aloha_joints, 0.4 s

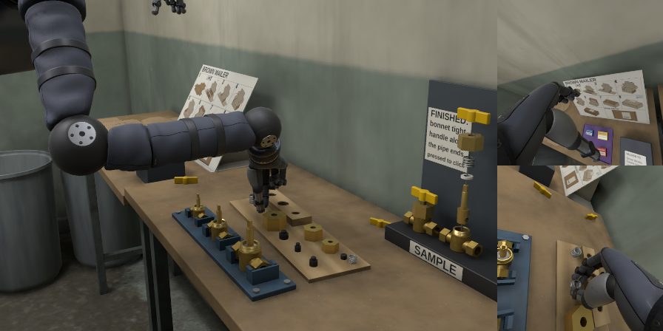R joints -27 26 44 96 71 -71 -63, 295 -513 40, 5 1 -100, 92 38 5, 11, tips 15 32 124, 24 58 126, 6 58 125, -10 40 62, -21 40 56. L joints 93 0 -73 79 53 -98 71, 581 -94 427, 0 0 -100, -100 0 0, 96, tips 15 12 123, 21 -106 124, 4 -106 125, -13 -107 122, -28 -104 102. Torso joints 853. Base. Camera -624 -1000 448, 83 47 -30, 48 -88 -3
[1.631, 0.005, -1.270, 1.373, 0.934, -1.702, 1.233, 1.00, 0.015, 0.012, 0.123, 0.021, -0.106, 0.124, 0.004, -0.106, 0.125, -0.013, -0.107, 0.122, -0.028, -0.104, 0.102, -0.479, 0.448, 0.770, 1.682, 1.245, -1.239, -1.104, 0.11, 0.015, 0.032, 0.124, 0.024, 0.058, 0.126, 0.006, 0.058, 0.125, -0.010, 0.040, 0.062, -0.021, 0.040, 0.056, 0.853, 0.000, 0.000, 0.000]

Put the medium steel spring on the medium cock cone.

[1.631, 0.006, -1.270, 1.375, 0.934, -1.703, 1.234, 1.00, 0.015, 0.012, 0.123, 0.021, -0.106, 0.124, 0.004, -0.106, 0.125, -0.013, -0.107, 0.122, -0.028, -0.104, 0.102, -0.641, 0.429, 0.911, 1.836, 1.368, -1.346, -1.145, 0.00, 0.016, 0.041, 0.122, 0.023, 0.053, 0.124, 0.006, 0.054, 0.123, -0.010, 0.041, 0.057, -0.021, 0.040, 0.053, 0.853, 0.000, 0.000, 0.000]
